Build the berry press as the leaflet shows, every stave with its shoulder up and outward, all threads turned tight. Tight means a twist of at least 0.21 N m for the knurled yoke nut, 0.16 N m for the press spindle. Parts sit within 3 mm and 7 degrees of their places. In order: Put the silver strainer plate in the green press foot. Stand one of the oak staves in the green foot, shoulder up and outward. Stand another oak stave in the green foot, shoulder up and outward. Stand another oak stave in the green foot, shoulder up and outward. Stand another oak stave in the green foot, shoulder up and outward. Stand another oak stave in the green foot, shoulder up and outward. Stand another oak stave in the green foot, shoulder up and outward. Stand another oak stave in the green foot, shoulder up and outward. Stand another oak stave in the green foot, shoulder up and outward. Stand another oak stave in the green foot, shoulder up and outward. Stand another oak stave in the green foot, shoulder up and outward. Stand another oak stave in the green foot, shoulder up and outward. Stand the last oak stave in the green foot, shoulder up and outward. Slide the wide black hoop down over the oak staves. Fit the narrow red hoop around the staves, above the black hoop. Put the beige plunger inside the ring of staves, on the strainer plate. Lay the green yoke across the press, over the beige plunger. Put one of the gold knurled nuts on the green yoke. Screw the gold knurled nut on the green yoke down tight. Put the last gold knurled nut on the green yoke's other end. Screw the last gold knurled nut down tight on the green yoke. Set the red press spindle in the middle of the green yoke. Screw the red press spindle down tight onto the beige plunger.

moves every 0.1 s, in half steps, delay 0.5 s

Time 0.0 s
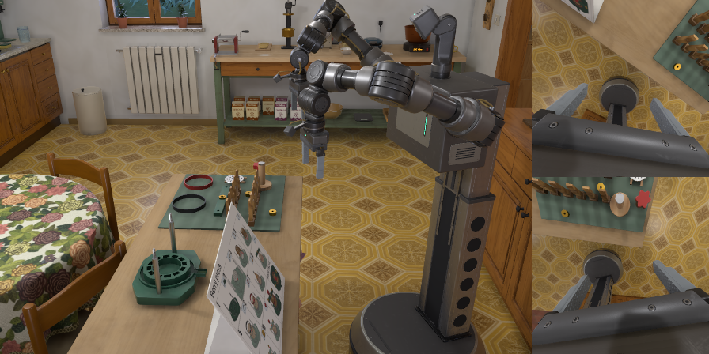C525 R531653724500600500472500596110e564567776 L535661608500600500472500596110e581584568

hold
B500500503
B500500512
B500500525
L502500496 B500500538
R500498494 B500500548
R500498494 B500500558
B500500566
R500500497 L501500499 B500500571
B500500576
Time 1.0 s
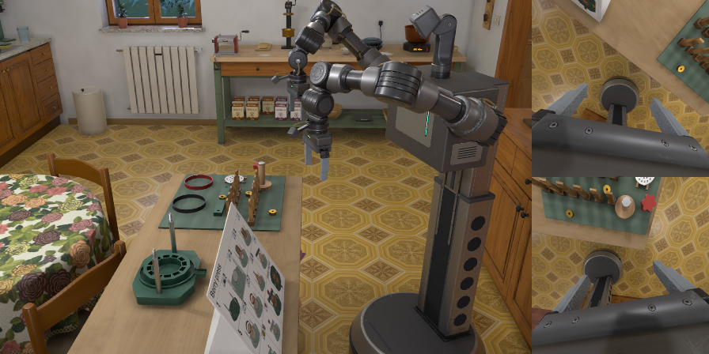C525 R528653716500600500466500594110e557567769 L540661601500600500466500594110e588584563

L503500497 B500500578
B500500579
B500500576
B500500572
B500500566
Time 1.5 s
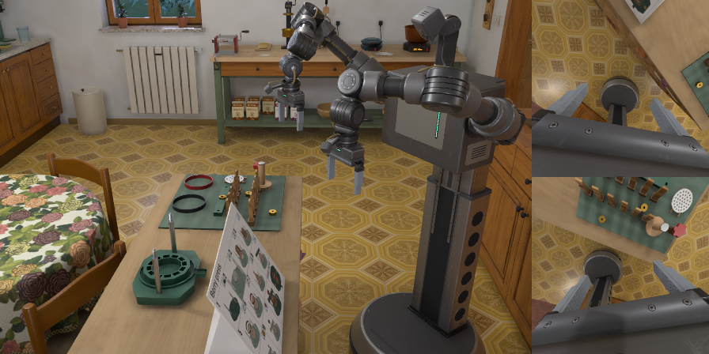C525 R521653687500600500447500585110e540567748 L558661576500600500447500585110e610584552

B500500558
R500500503 B500500550
L497500503 B500500538
R500500503 B500500526
R498500504 B500500514
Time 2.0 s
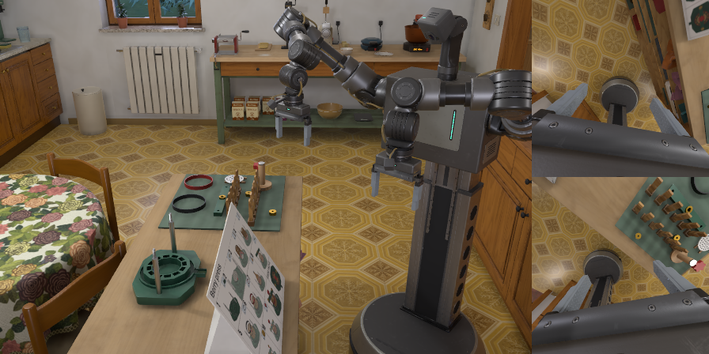C525 R523653648500600500425500566110e523567712 L589661552500600500425500566110e646584543

R497500505 L497498503 B502500505
B510500501
B520500502
L498504494 B531500503
B540500505
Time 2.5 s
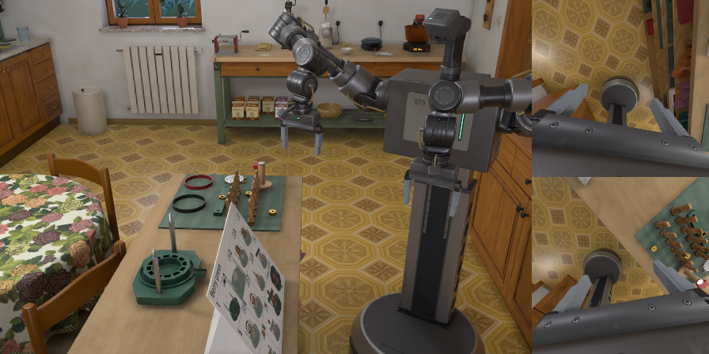C525 R528653628500600500416500554110e518567688 L607661543500600500416500554110e668584543

B549500506
B556500508
B562501508
B566501509
B567501508
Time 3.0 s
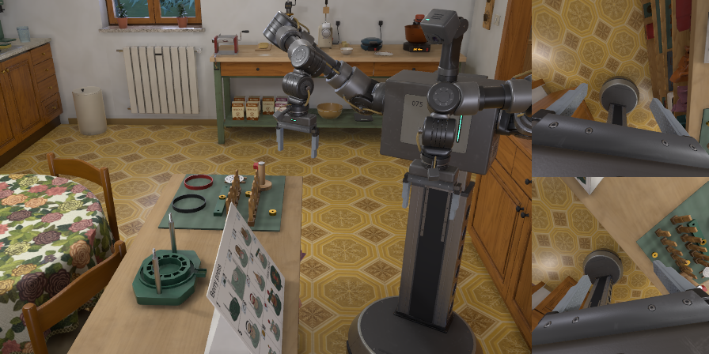C525 R521653617500600500415500553110e511567677 L602661533500600500415500553110e662584533

B568500508
B567500508
B565500508
B559501509
B553501508
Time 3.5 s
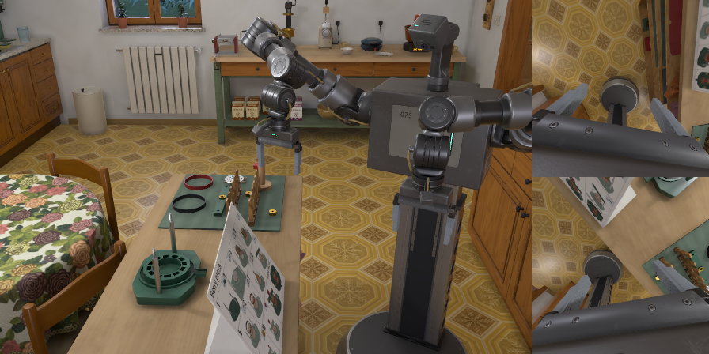C525 R505653584500600500414500551110e494567644 L588661502500600500414500551110e649584505

B546500505
B536500503
B526500504
B516500503
hold
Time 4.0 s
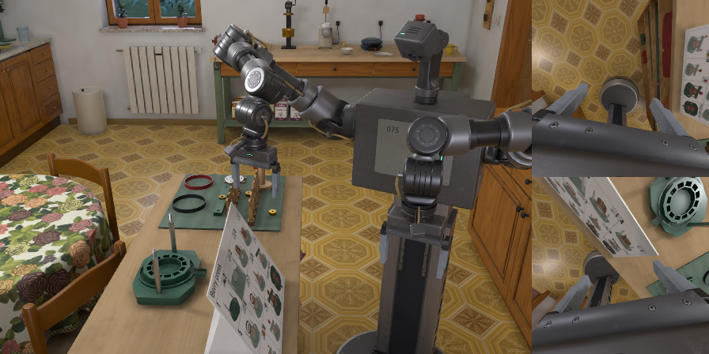C525 R491653553500600500412500548110e480567616 L577661474500600500412500548110e638584481

hold
hold
hold
hold
hold
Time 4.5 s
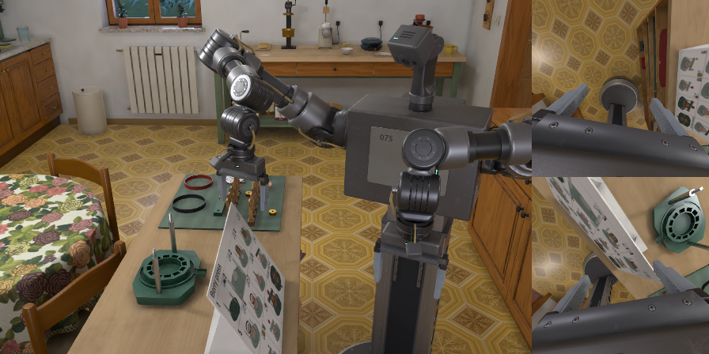C525 R485653539500600500412500547110e471567598 L571661460500600500412500547110e632584466

hold
hold
R492502509500500500490
R482506519500502500500
R461514534
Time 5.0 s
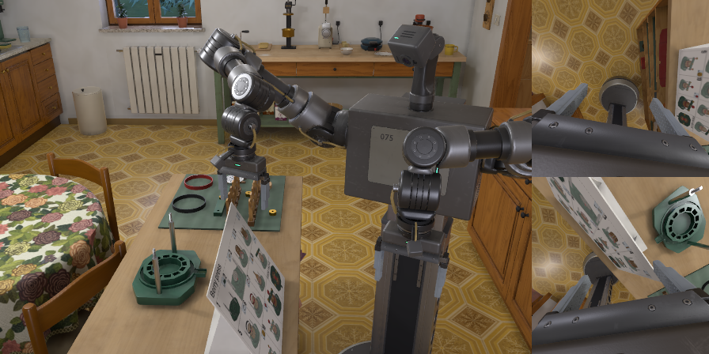C525 R485653539500600500412500547110e471567598 L571661461500600500412500547110e632584466

R443520550500504500500
R431522564500504500500e483524568
R428522572500504500500e494514572
R427518575499506501500e505502573
R430514578500506503500e505504573
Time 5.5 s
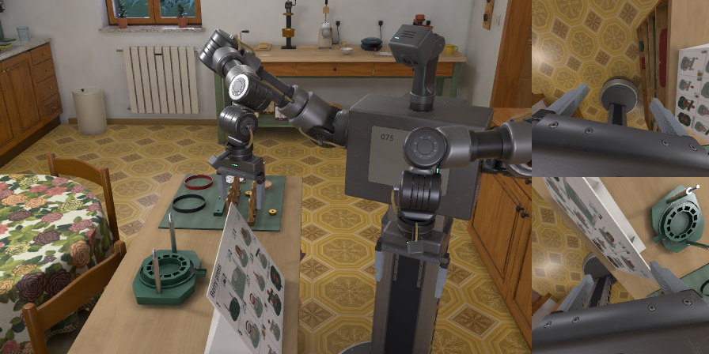C525 R481654543500600500412500548100e469569603 L572661461500600500412500547110e632584466

R433508581501506501500e508506570
R432506584e513506566
R435508587501504501500e519498564
R439512591501506501500e516506563
R446518593501506501500e518508559
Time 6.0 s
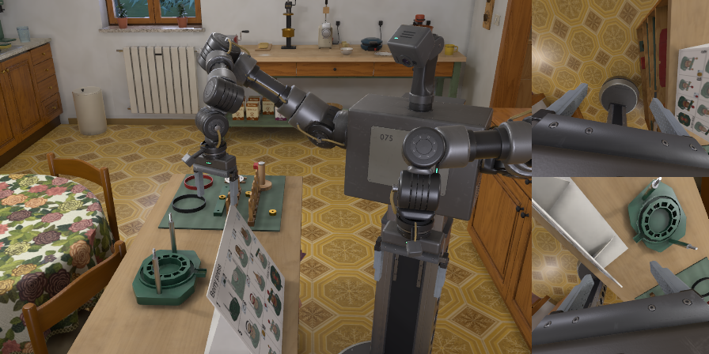C525 R462660562500600499414501552100e467574622 L571661461500600500412500547110e632584466

R452528593501506501500e518508554
R456536592501506501500e515516553
R460542591501506501500e509526553
R464546593501506501500e510528550
R469546594501506501500e514522546
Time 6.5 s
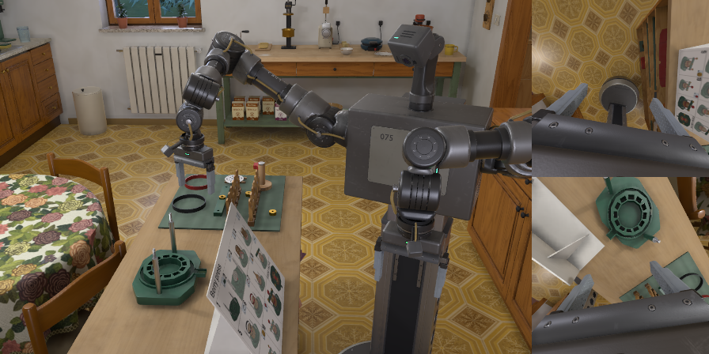C525 R446663585501600499417501555100e471576639 L571661461500600500412500547110e632584466

R473542596501506501500e517516541
R476536596e520508538
R483530592501504501500
R489524582501504501500
R492516560501504501500
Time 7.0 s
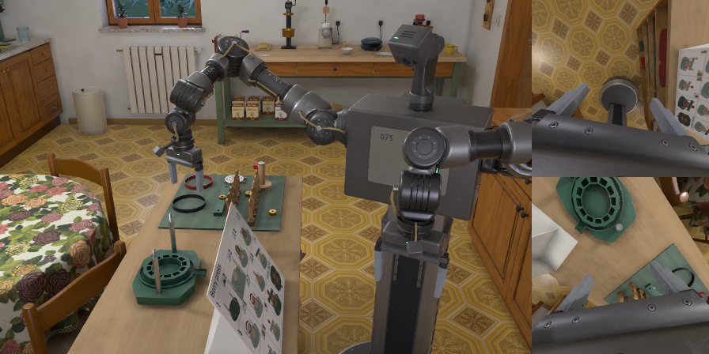C525 R436675609501600499420501560100e474582653 L571661461500600500412500547110e632584466

R496508538
R499504517
hold
hold
hold
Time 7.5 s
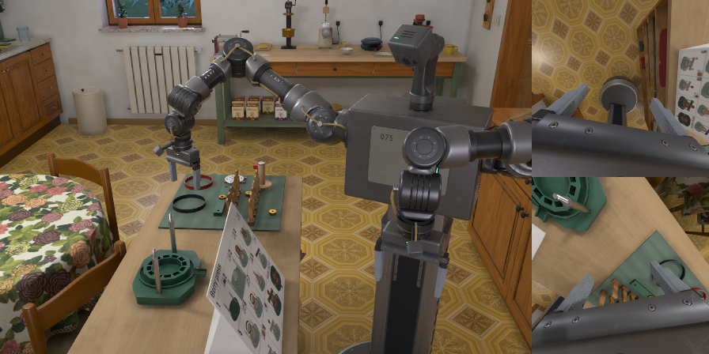C525 R432683631500600500422500562100e479584661 L571661461500600500412500547110e632584466

R500498500
L500506500
Re507504499 L500516500e500516500
Re510512499 L501524499e501526501
R501498499e511514498 L501530499e501530501
Re511512498 L500530500e500530500
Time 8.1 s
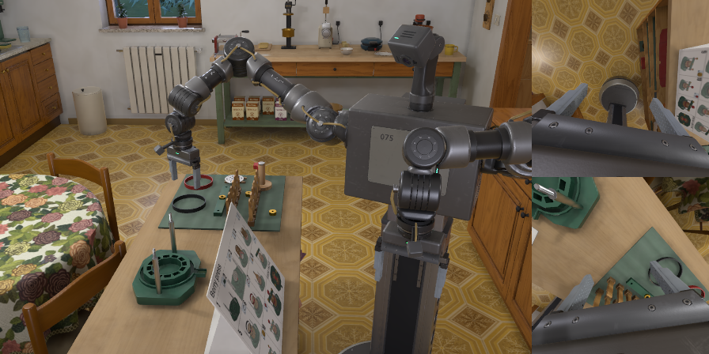C525 R431683634500600500422500563100e479584662 L571661461500600500412500547110e632584466

R501500501e510514496 L501530501e500532500
Re509512498 L501524501e500526500
L500514500e500514500
hold
hold
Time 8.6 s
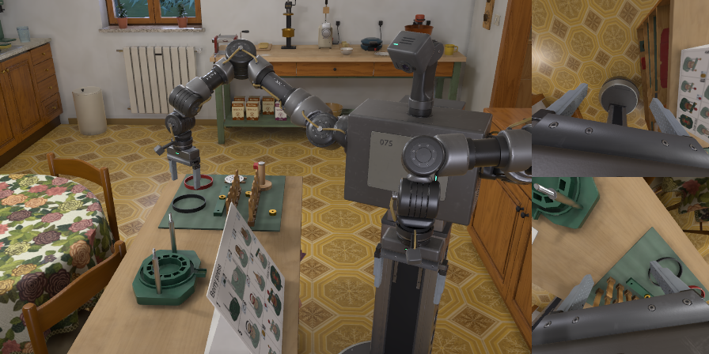C525 R431683634500600500422500563100e481587661 L571667461500600500412500547110e632590466

R499504511
R498508528500502500500
R497512554500504500500
R497516575500504500500
R501522595500504500500
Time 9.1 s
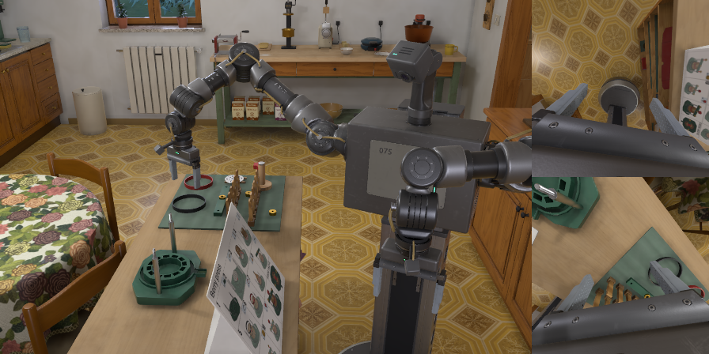C525 R431683634500600500422500563100e483588661 L571671461500600500412500547110e632594466

R505524602500506500500
R509522607500506500500
R515522607500506500500
R520522605
R523522605501504501500
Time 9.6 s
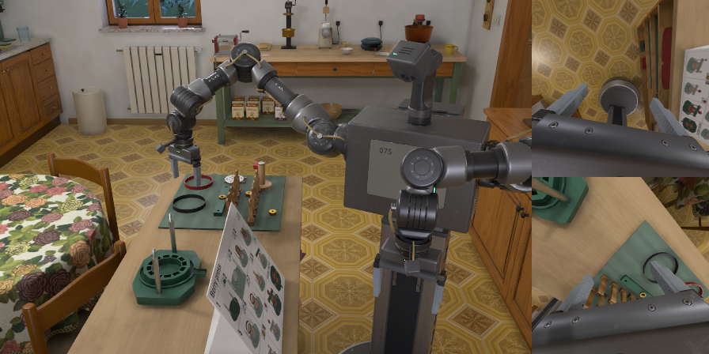C525 R431686644500600500424500564100e485589664 L571671461500600500412500547110e632594466

R526520605501506501500
R528520604500506500500
R533520601501506499500
R539520599503506500500
R545516596501506501500
